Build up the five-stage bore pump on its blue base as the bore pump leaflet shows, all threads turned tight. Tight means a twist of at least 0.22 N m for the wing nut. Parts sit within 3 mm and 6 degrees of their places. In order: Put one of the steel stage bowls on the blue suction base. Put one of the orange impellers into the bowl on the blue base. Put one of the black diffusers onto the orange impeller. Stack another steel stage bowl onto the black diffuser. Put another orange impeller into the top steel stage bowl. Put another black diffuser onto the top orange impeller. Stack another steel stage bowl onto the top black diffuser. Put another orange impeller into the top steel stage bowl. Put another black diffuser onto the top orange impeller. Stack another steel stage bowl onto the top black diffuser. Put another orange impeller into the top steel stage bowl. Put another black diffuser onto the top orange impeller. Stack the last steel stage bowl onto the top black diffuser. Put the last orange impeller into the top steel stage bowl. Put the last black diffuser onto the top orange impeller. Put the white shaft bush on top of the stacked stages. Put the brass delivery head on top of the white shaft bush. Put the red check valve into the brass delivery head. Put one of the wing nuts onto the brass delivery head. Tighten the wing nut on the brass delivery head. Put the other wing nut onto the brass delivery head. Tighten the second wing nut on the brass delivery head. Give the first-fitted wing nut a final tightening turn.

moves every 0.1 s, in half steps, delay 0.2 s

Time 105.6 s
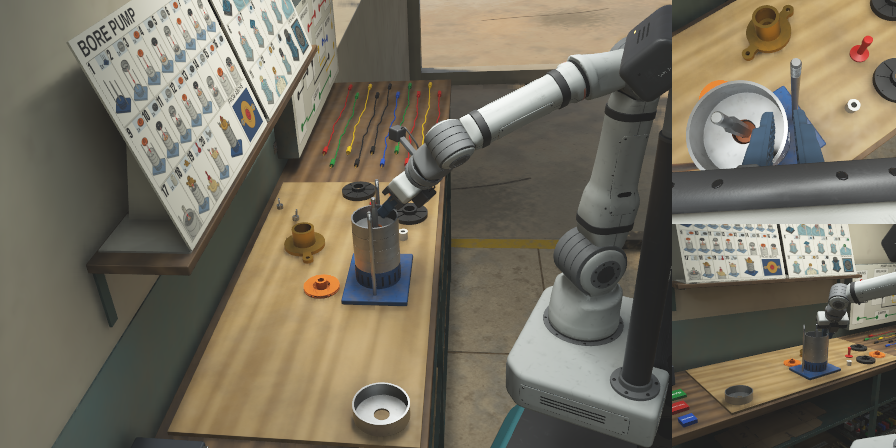C531 R505681564451577541563499577017e622617563

R542468510500514500500
R546484540500526500500
R546504571500540500518
R543516594500550500500
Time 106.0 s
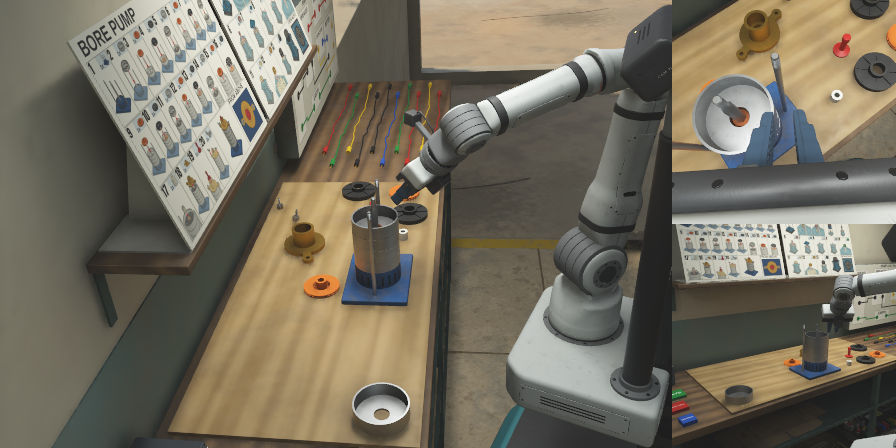C531 R513673564454576545568499573017e628618566

R538526606500554497500
R529532611502556499500
R519534611502554499500
R511536610500550500500
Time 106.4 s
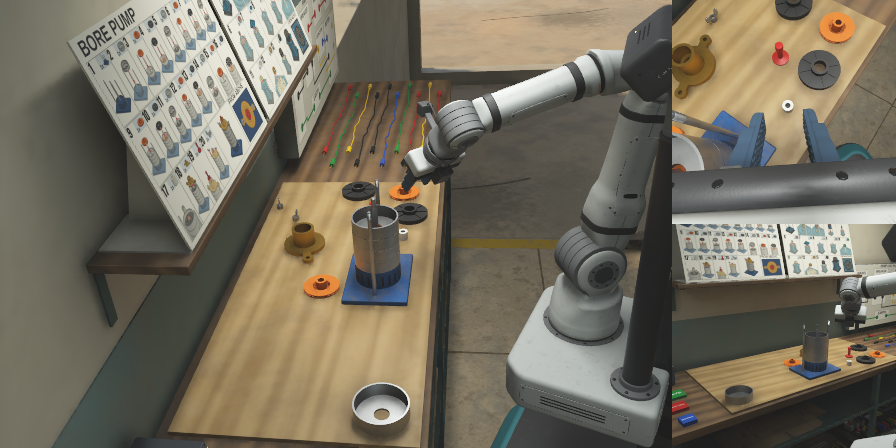C531 R521677584472577558589499545035e630619563

R504540608500544500500
R497542606503538500500
R494542606503532500500
R491544606500526500500
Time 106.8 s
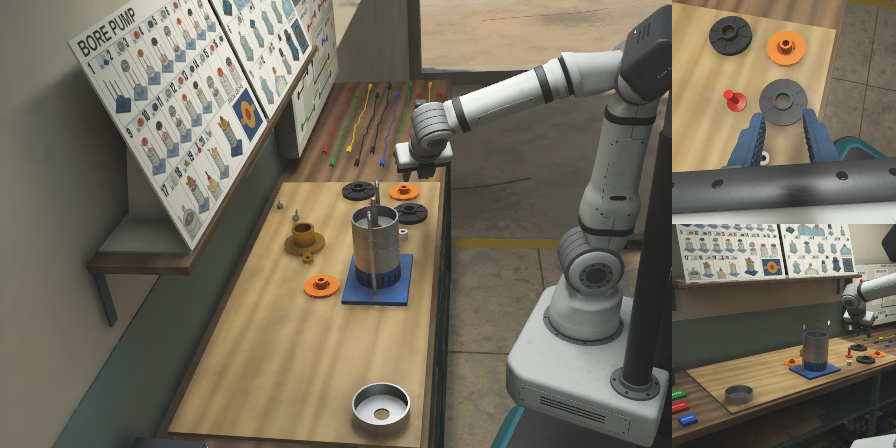C531 R524684604491577563599499515035e619617558

R490546604500520500500
R486548602502512499500
R486550597
R489554587
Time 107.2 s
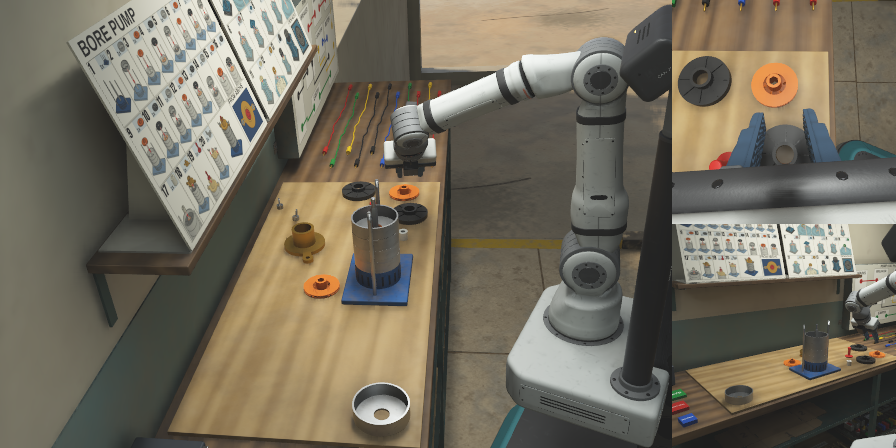C531 R522694628505577564600499494035e603616561

R493552568501496502500
R496546545
R498532523
hold
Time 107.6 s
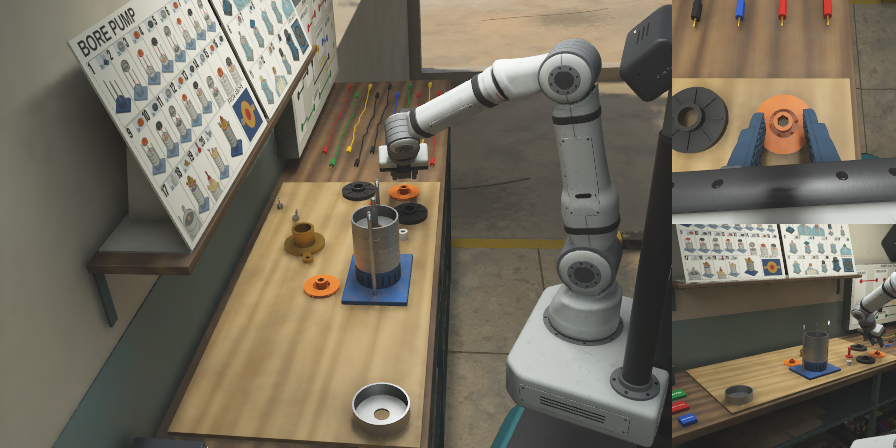C531 R520705645505577564600499494035e592618567

R498504501
R500500500
hold
R500504500
R500514500500502500500
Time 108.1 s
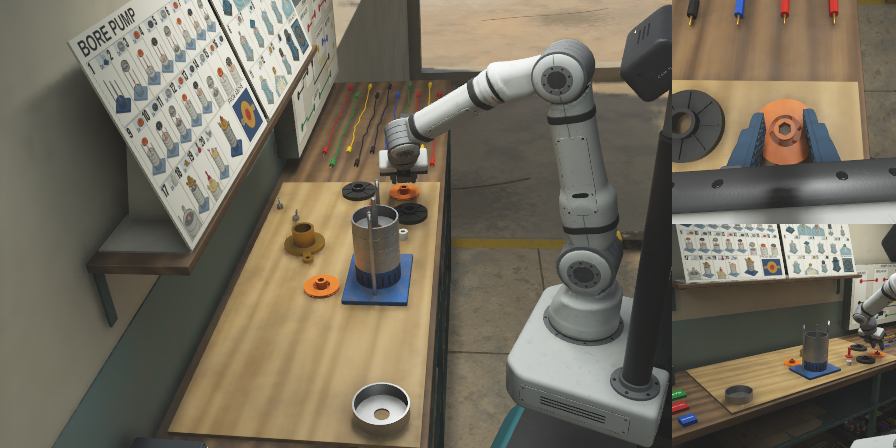C531 R520708646504577564600499494035e589618569

R498522501
R498522501
R500516500500500500465
hold
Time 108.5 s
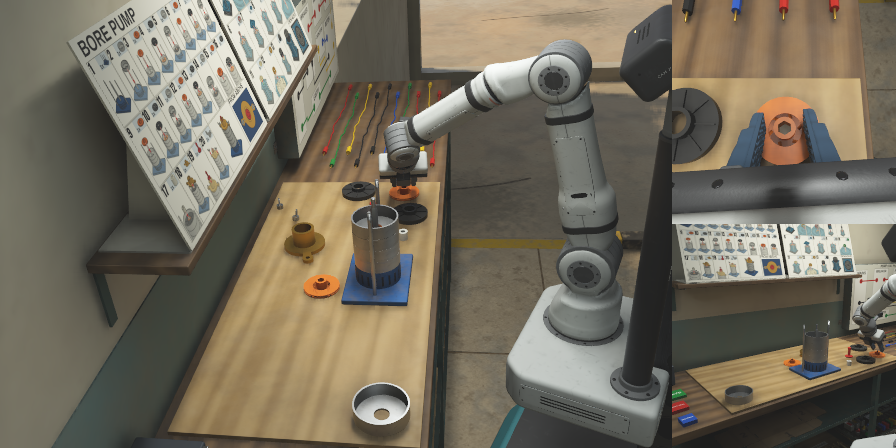C531 R520711646505577564600499493035e588619570

hold
hold
hold
hold
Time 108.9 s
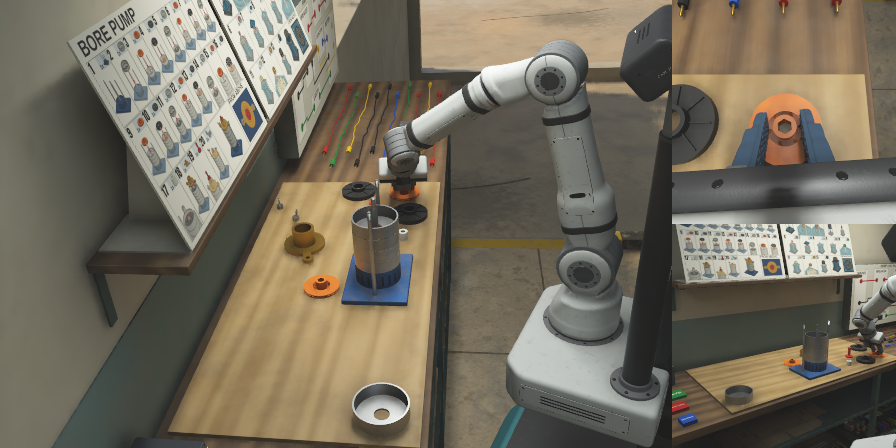C531 R520713646505577564600499493029e587619570

R500490500
R502474499
R498454488500496500500
R493436469500490500500
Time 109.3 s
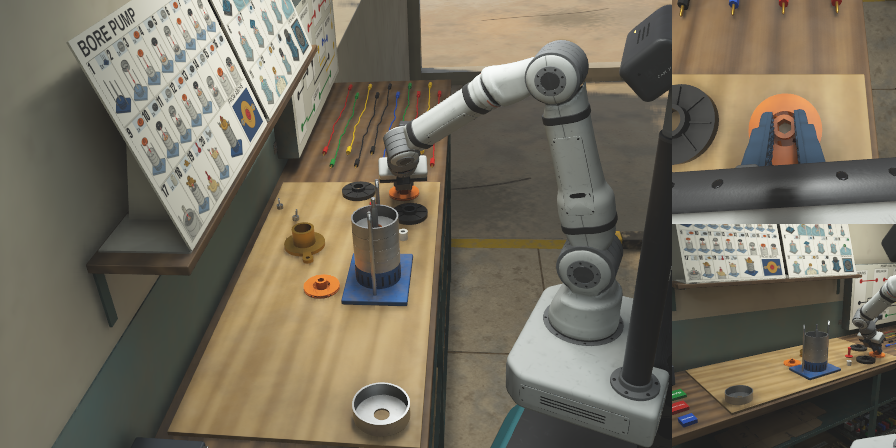C531 R520712646505577564600499494018e587619570

R486426452500482500500
R484422440500474500500
R482420434500466500500
R482420432500462500500
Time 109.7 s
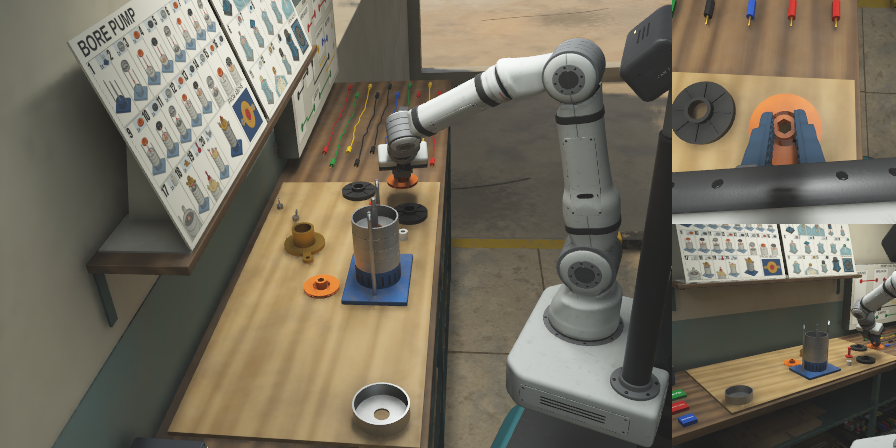C531 R518700641501577564600499500018e595617565

R481422430500458500500
R480424428500454500500
R479424424498452501500
R479428421498450501500
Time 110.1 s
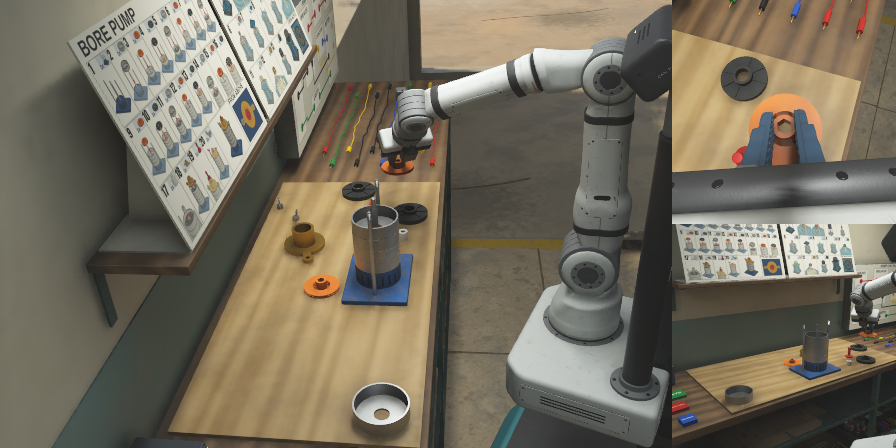C531 R515684626484576562596498527018e609616559

R478432417500448500500
R477438413500446500500
R476448408500448500500
R474456402498448501500
